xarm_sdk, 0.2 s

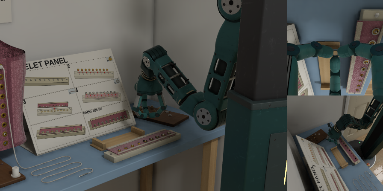R 417 123 816, 1 -1 -100, -99 14 -1, 10, tips 0 -13 136, 12 7 137, -12 7 137. Base. Camera -1028 729 1391, 88 -36 -30, -37 -93 3
arm.set_servo_cartesian([416.7, 122.9, 815.6, -179.6, -0.2, -97.8])
arm.set_gripper_position(57)
arm.move_thumb(0.0, -12.7, 136.1)
arm.move_index(11.8, 6.8, 136.5)
arm.move_middle(-11.7, 6.7, 136.7)
base.move(0.0, 0.0, 0.0)

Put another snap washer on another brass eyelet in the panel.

arm.set_servo_cartesian([378.1, 148.4, 814.4, -179.9, 0.0, -88.5])
arm.set_gripper_position(0)
arm.move_thumb(0.0, -7.5, 132.4)
arm.move_index(4.3, 2.3, 130.3)
arm.move_middle(-3.7, 2.7, 130.6)
base.move(-0.2, -0.1, 0.0)
